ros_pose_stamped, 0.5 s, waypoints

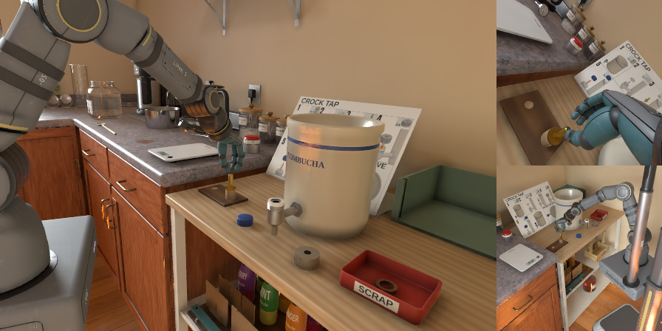R 508 252 955, 5 2 -100, 84 54 6, 17, tips 13 25 104, 20 55 105, 5 55 105. Base. Camera 257 -519 1203, 35 89 -28, 93 -35 3
pose: {position: {x: 0.5077, y: 0.2525, z: 0.9552}, orientation: {x: 0.480, y: 0.877, z: 0.023, w: 0.018}}
gripper: {position: 0.0173}
thumb: {thumb_x: 0.0128, thumb_y: 0.0251, thumb_z: 0.1038}
index: {index_x: 0.0198, index_y: 0.0547, index_z: 0.1049}
middle: {middle_x: 0.0052, middle_y: 0.0553, middle_z: 0.1049}
base: {forward: 0.0000, left: 0.0000, turn_left: 0.000}

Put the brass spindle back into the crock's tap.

pose: {position: {x: 0.5086, y: 0.2523, z: 0.9390}, orientation: {x: 0.479, y: 0.877, z: 0.024, w: 0.018}}
gripper: {position: 0.0220}
thumb: {thumb_x: 0.0130, thumb_y: 0.0220, thumb_z: 0.1049}
index: {index_x: 0.0198, index_y: 0.0570, index_z: 0.1050}
middle: {middle_x: 0.0060, middle_y: 0.0565, middle_z: 0.1050}
base: {forward: -0.0001, left: 0.0001, turn_left: 0.000}
